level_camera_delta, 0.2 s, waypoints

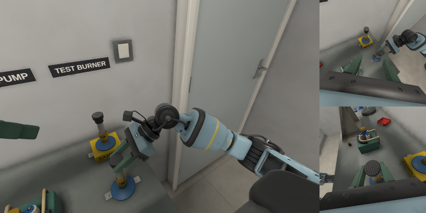R -132 385 275, -73 59 -34, -43 -1 90, 40. L -233 154 169, 14 74 65, 98 0 -20, 59. Base. Camera 536, 0 55 83, 100 0 0

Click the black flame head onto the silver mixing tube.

R500499501500500498461 L500500501 B500500500
